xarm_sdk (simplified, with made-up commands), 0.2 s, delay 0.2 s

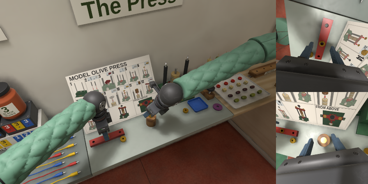R 715 78 98, 46 19 -87, 39 -92 0, 61. L 718 312 56, 0 -1 -100, 100 0 0, 57. Base. Camera 238 300 725, 69 -24 -69, -38 -92 -6
right.set_servo_cartesian([715.3, 78.0, 97.8, 179.9, -30.1, 22.8])
right.set_gripper_position(469)
left.set_servo_cartesian([718.4, 311.9, 55.6, -180.0, 0.3, 89.9])
left.set_gripper_position(438)
base.move(0.0, 0.0, 0.0)

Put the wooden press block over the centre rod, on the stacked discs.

right.set_servo_cartesian([715.3, 77.6, 97.7, 179.9, -30.1, 22.7])
left.set_servo_cartesian([718.2, 311.1, 52.9, -180.0, 0.2, 89.7])
base.move(0.0, 0.1, 0.0)
